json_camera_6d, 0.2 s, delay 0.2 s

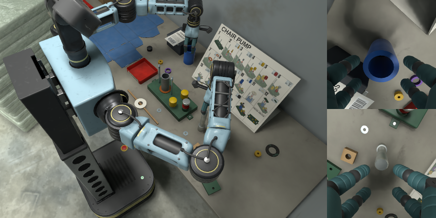R 185 2 988, -1 56 83, 44 -74 50, 30, tips 18 -23 131, 19 23 131, -19 23 131, -19 -24 131. L 138 -323 1281, 0 55 83, -25 81 -53, 57, tips 18 37 131, 19 -37 131, -19 -37 131, -19 36 131. Base. Camera 999, 0 -55 -83
{"right": {"position": [0.185, 0.002, 0.988], "rotation": [-0.898, -0.372, 0.236, 0.440, -0.744, 0.503], "gripper": 0.030, "thumb": [0.018, -0.023, 0.131], "index": [0.019, 0.023, 0.131], "middle": [-0.019, 0.023, 0.131], "ring": [-0.019, -0.024, 0.131]}, "left": {"position": [0.138, -0.323, 1.281], "rotation": [0.969, 0.209, -0.132, -0.247, 0.808, -0.535], "gripper": 0.057, "thumb": [0.018, 0.037, 0.131], "index": [0.019, -0.037, 0.131], "middle": [-0.019, -0.037, 0.131], "ring": [-0.019, 0.036, 0.131]}, "base": [0.000, 0.000, 0.000]}

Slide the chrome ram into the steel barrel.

{"right": {"position": [0.187, 0.005, 0.992], "rotation": [-0.898, -0.369, 0.239, 0.440, -0.746, 0.500], "gripper": 0.030, "thumb": [0.018, -0.023, 0.131], "index": [0.019, 0.024, 0.131], "middle": [-0.019, 0.024, 0.131], "ring": [-0.019, -0.024, 0.131]}, "left": {"position": [0.138, -0.323, 1.281], "rotation": [0.969, 0.209, -0.132, -0.247, 0.808, -0.535], "gripper": 0.057, "thumb": [0.018, 0.037, 0.131], "index": [0.019, -0.037, 0.131], "middle": [-0.019, -0.037, 0.131], "ring": [-0.019, 0.037, 0.131]}, "base": [0.000, 0.000, 0.000]}
